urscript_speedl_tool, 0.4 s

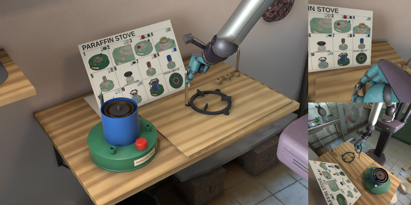R 90 665 1135, -42 91 1, 3 0 100, 0, tips 15 36 124, 16 58 125, 7 45 63, -10 43 56, -22 42 50. Base. Camera 868, -2 56 83, 100 4 0

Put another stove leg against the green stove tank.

speedl(in_tool([0.131, -0.191, 0.044, 0.22, -0.01, -0.50]), a=5)
rq_move(255)
set_thumb([0.000, 0.000, 0.000])
set_index([0.000, 0.000, 0.000])
set_middle([0.000, 0.000, 0.000])
set_ring([0.000, 0.000, 0.000])
set_little([0.000, 0.000, 0.000])
set_base([0.000, 0.000, 0.000])
